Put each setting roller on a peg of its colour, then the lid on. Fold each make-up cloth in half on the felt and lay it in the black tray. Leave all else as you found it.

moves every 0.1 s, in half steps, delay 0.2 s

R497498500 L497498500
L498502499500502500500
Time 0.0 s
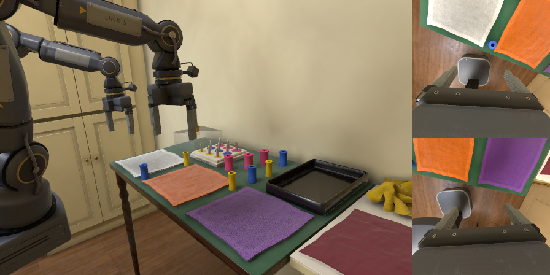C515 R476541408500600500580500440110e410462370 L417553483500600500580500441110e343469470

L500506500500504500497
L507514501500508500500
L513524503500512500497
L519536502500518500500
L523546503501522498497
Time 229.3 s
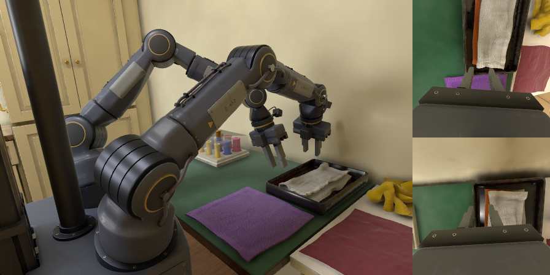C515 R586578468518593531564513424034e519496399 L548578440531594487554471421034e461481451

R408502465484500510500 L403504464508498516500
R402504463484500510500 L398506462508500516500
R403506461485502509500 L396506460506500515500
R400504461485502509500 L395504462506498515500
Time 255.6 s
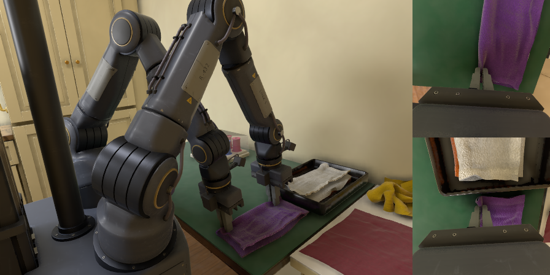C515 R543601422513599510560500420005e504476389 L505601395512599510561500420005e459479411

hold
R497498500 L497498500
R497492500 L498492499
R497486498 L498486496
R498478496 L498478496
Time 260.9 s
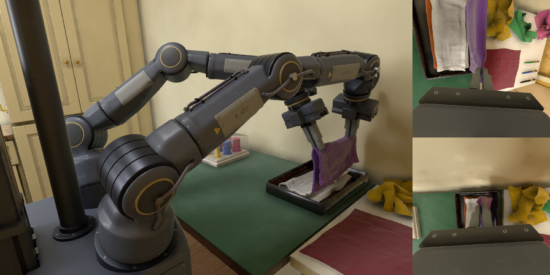C515 R611560448516593534564517425005e533507390 L574560420536591478550461422004e475495443

R496498502
hold
hold
hold
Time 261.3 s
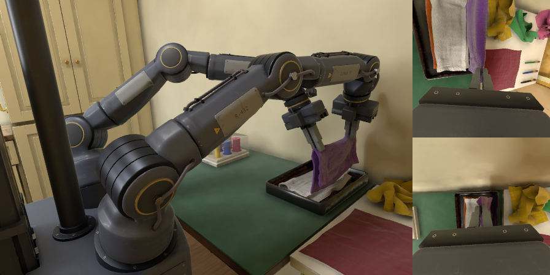C515 R611561448516593534564517425005e533506390 L574561420536591478550461422004e476495444

hold
R496498499
R494498498
hold
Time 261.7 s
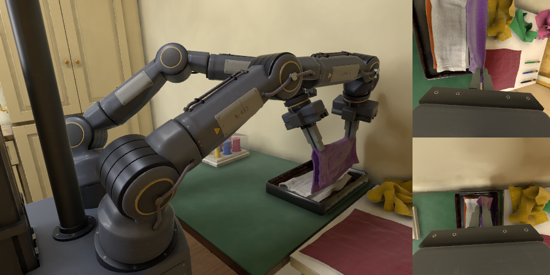C515 R611561448516593534564517425005e533507390 L574561420536591478550461423004e476495444

hold
hold
hold
hold
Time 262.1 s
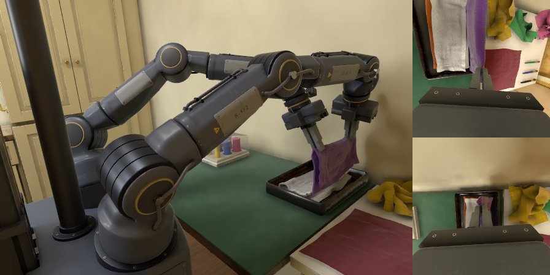C515 R611561448516593534564517425005e532506389 L574561420536591478550461423004e476495444

hold
hold
hold
R496500502 L496500502
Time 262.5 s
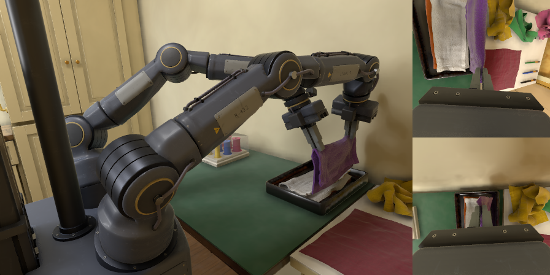C515 R611561448516593534564517425005e532506389 L574561420536591478550461423004e476495444

R495502503 L495502503
R492508507 L492506507
R491512508 L490512510
R488516511 L487516513
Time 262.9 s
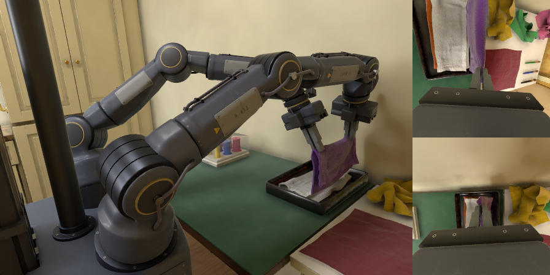C515 R611561448516593534564517425005e533506390 L574562420536591478550461423004e475495444

R487518513501500498500 L486518514
R485520516 L485518516
R483520518 L483520518
R482522519 L482522519
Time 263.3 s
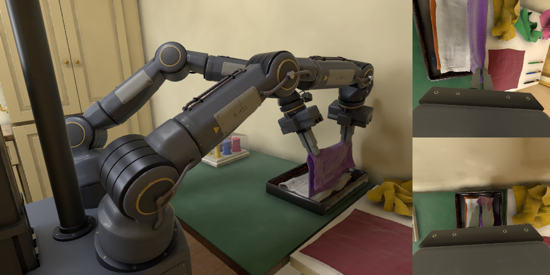C515 R609565451517592534564516425005e532506391 L572566423536591478550461423004e474494446

R481524521 L482524519
R480526522 L481524521
R480524522 L483524522
R481524521 L483522522
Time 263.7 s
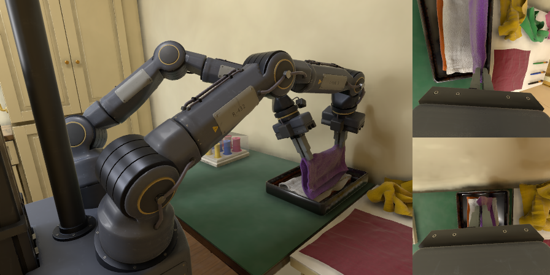C515 R606571455517592535564517425005e530505393 L569571427536591478550461423004e473493449

R482522519 L483522518
R482522516 L483520518500500503500
R485516516 L485518516503500502500
R485516516498500499500 L485518516505500504500
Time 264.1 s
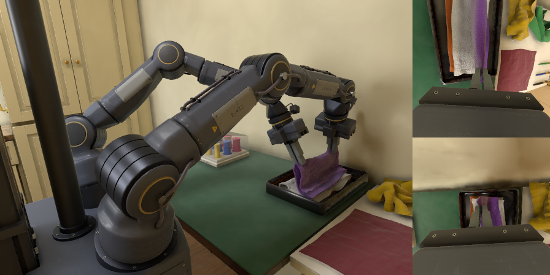C515 R603576459517592534564516425005e529506395 L565576431536591478550461423004e472493453

R485518516 L485518516
R486518514498502499500 L485518516503500502500
R486518514 L486518517503498502500
R485516516498500499500 L485518516505498504500
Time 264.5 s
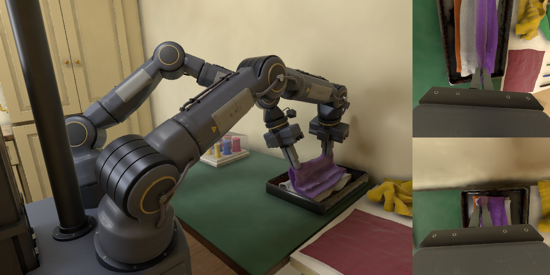C515 R600580463517593534564515425005e528507398 L563580435534592481551465422004e472493454

R486516514498500499500 L485518516
R486516514 L486516514504500501500
R486518514 L486518517504500501500
R486516514498500499500 L487516513503500502500
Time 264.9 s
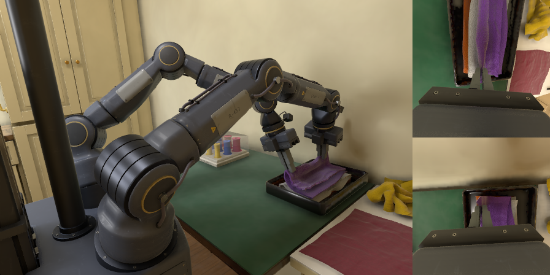C515 R598584466518593532564514424005e527509400 L560584438532593483553468421004e471493455

R488512511 L488514511503500502500
R491508508 L491508508
R493504505 L493504505502500501500
R496500502
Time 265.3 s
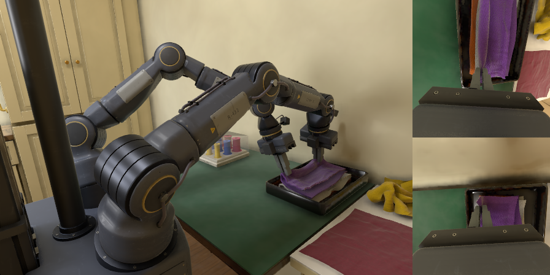C515 R595587469519593532564513424005e526511403 L558587441531594486553471420004e471494455

hold
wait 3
R498498499
hold
hold
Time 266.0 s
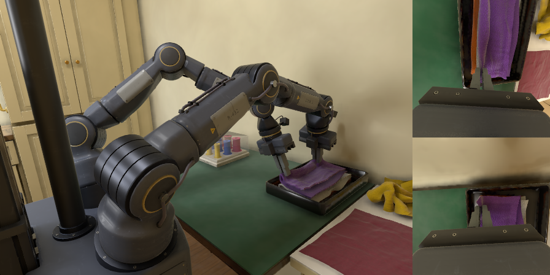C515 R595588469518593532564513424005e525511403 L558588441530594486553471420004e471494455

hold
R496502502 L496502502
R495504503 L495506503
R493506505 L495508506
R492506504 L495508506
hold
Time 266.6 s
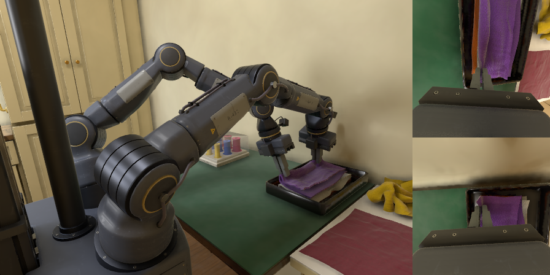C515 R595589470518593532564513424005e525512403 L557589442530594486553471420004e472494456

R497500500
hold
hold
R497498500500500500525 L497498500500500500526
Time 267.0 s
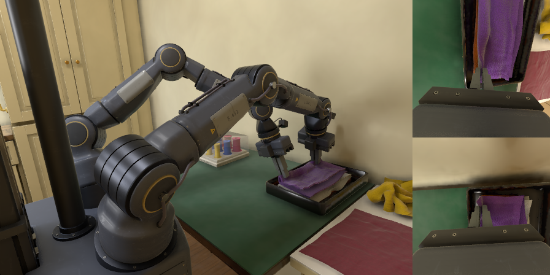C515 R594590470518593532564513424005e525512404 L557590442530594486553471420004e472494456

hold
hold
R497498498
hold
hold
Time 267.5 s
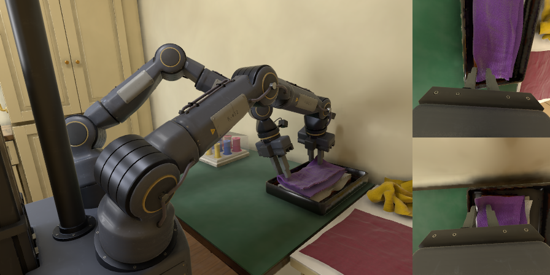C515 R594590471518593532564513424030e525512404 L557590443530594486553471420028e472494456

hold
R497490500 L497492500
R497482500 L497484500
R497472500 L497472500
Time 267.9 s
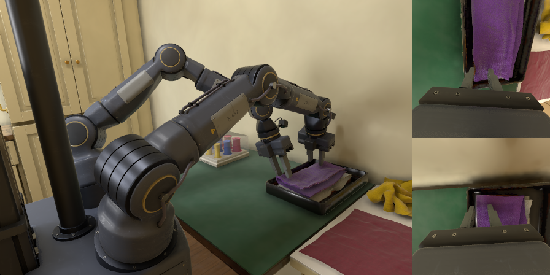C515 R594590470518593532564513424030e525512404 L557590443530594486553471420030e472494456

R494466501 L494466501e489490507
R489464504 L489464504e485486509
R481466508 L481466508e483482509
R469464513 L472462513e473472512
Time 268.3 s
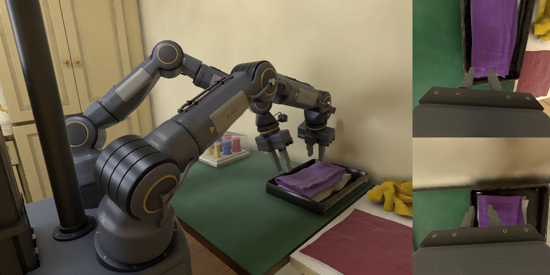C515 R594584471518593532564513424030e524510404 L556584443530594486553471420030e470492457

R456460516501502498514 L456462516500500500513e462464516
R439462515 L439464513e452456515
R428468507497500500527 L427470505502500501526e447454509
R417478498489500507500 L414478495505498509500e450456496
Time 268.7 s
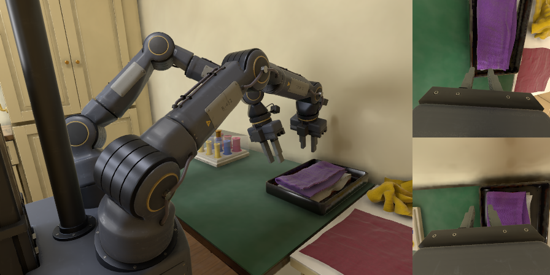C515 R587577474519593532563513424030e520503404 L550577446530594486553471420030e463486459

R409486489481502511521 L406486486508498519521
R404492485479502514500 L399490479508498522500
R398492483480502512513e448470514 L394492479508498519514
R397492482481502511500e444470512 L392492478508498519500
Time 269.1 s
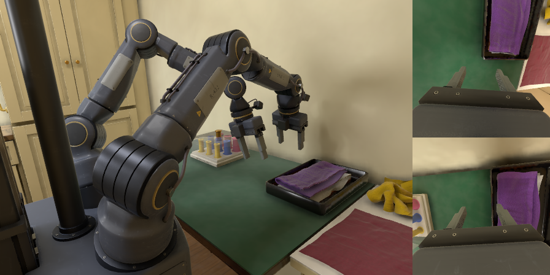C515 R570573473515596524562510422071e510493405 L532573444523597490556479420069e453476458

R396490483481500511513e447472509 L392492478508498519513
R403492484483500512500 L397492479509498517500
R413492484484502510513 L407492479508498516513
R424494486485502509500 L420492482504500514500
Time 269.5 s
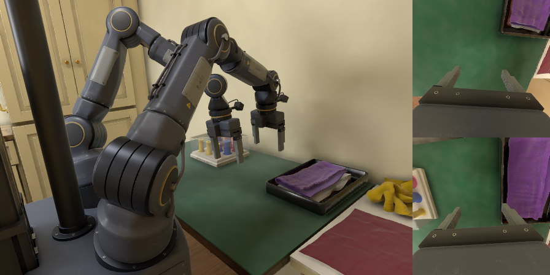C515 R548571470507599511561504421097e499486407 L510571440510599496559490420096e442468454

R439494490489500507500 L439494487504500511500
R459496493493500505500 L458496492504500508500
R475496496495500503500 L475498493
R488498496 L488498496500500503500
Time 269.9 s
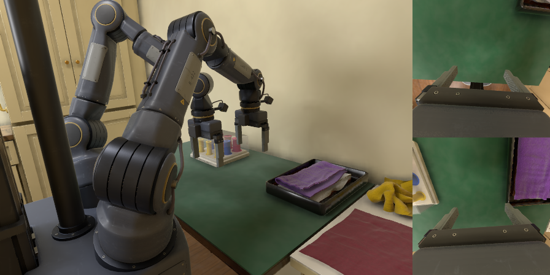C515 R534570467501600502560500420110e492483407 L494570437502600500560499420109e434464452

hold
hold
hold
hold
hold
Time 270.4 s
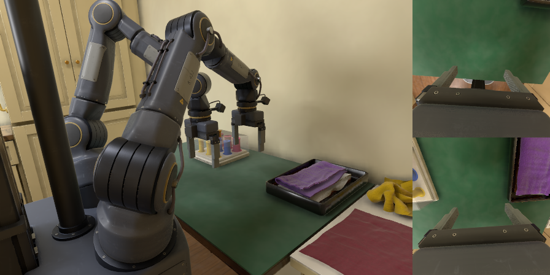C515 R532570467500600500560500420110e490482407 L492570436500600500560500420109e432463451

R501498498 L500500497
hold
hold
R498500499
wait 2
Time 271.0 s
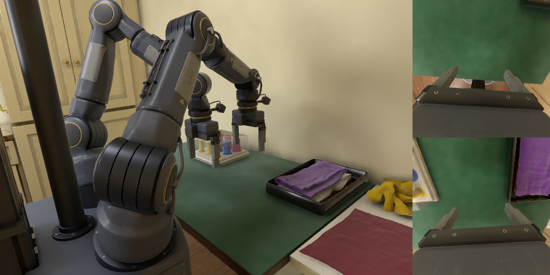C515 R532570467500600500560500420110e490482407 L492570436500600500560500420109e432463451

hold
hold
hold
hold
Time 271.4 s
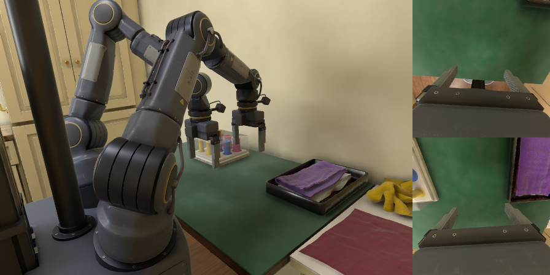C515 R532570467500600500560500420110e491482407 L492570436500600500560500420109e432463451

hold
hold
hold
hold
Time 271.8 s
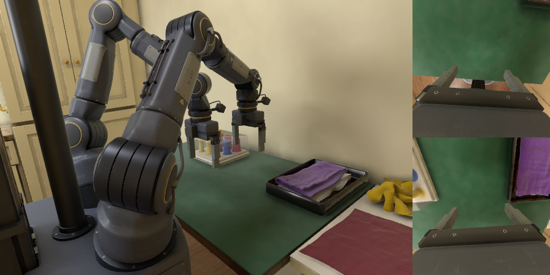C515 R532570467500600500560500420110e491482407 L492570436500600500560500420109e432463451

done
